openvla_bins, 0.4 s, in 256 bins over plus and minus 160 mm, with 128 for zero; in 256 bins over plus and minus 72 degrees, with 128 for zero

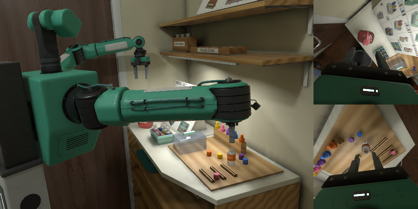R 313 139 1058, 6 97 24, -29 25 -92, 40. L -93 -171 1564, 7 97 25, 90 5 -44, 64. Base. Camera 1347, -6 -97 -25

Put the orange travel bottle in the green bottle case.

127 134 130 128 128 128 92 128 128 128 128 128 128 148 128 128 128
